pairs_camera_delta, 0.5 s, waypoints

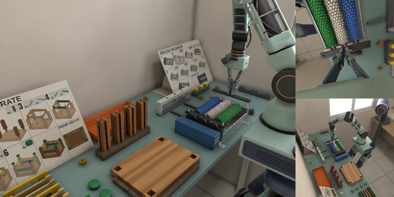R 419 -41 1230, 0 89 45, -72 -31 61, 6. Base. Camera 654, 0 -89 -45

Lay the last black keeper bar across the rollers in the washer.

position x=+0 y=+7 z=+4 rotation rx=+0.1 ry=-0.1 rz=-0.3 grip=-6
